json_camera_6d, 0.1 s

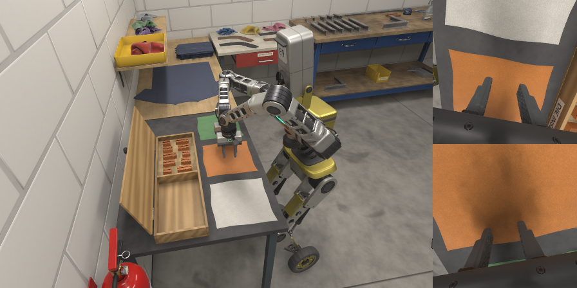R 50 -12 1514, 5 78 62, -99 13 -8, 40. L 63 51 1320, 6 78 62, -100 8 -1, 40. Base. Camera 1793, -5 -78 -62
{"right": {"position": [0.050, -0.012, 1.514], "rotation": [0.142, 0.608, -0.781, -0.988, 0.130, -0.078], "gripper": 0.040}, "left": {"position": [0.063, 0.051, 1.320], "rotation": [0.063, 0.615, -0.786, -0.996, 0.084, -0.014], "gripper": 0.040}, "base": [0.000, 0.000, 0.000]}

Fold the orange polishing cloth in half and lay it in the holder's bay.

{"right": {"position": [0.050, -0.004, 1.521], "rotation": [0.143, 0.608, -0.781, -0.988, 0.130, -0.079], "gripper": 0.040}, "left": {"position": [0.066, 0.067, 1.351], "rotation": [0.133, 0.608, -0.783, -0.990, 0.120, -0.074], "gripper": 0.040}, "base": [0.000, 0.000, 0.000]}
